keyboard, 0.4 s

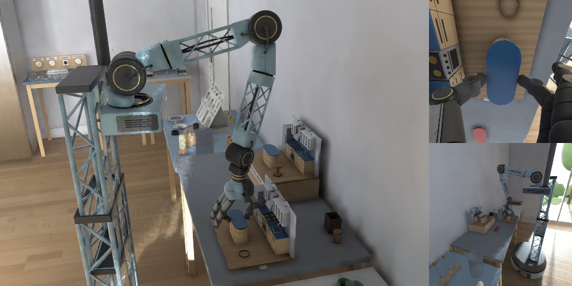R 65 942 1425, -2 100 4, -98 -1 -21, 54, tips 0 -36 176, 30 98 175, 0 41 178, -30 98 175. Base. Camera 1046, -1 40 92, 100 3 0

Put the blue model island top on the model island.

> f6 w2 k2 l1 x15
